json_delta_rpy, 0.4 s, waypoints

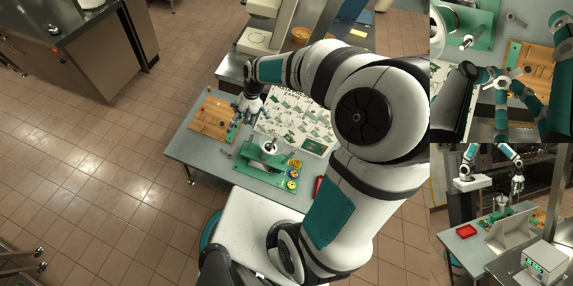R 464 279 281, 0 1 -100, 68 74 1, 20, tips 0 -18 146, 90 -29 145, 11 15 146, -11 14 146, -96 -31 142. Base. Camera 1 215 889, 43 19 -88, 41 -91 0

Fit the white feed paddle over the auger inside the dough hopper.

{"arm": {"position": {"x": -21.7, "y": -93.3, "z": 46.8}, "rotation": {"roll": -0.2, "pitch": -0.1, "yaw": -26.0}, "grip": 0.03, "thumb": {"thumb_x": 0.0, "thumb_y": 7.7, "thumb_z": -3.7}, "middle": {"middle_x": -3.9, "middle_y": -6.8, "middle_z": -3.8}, "ring": {"ring_x": 3.9, "ring_y": -4.9, "ring_z": -2.8}, "little": {"little_x": 0.2, "little_y": 0.1, "little_z": 0.1}}, "base": {"forward": 0.0, "left": 0.2, "turn_left": 0.0}}
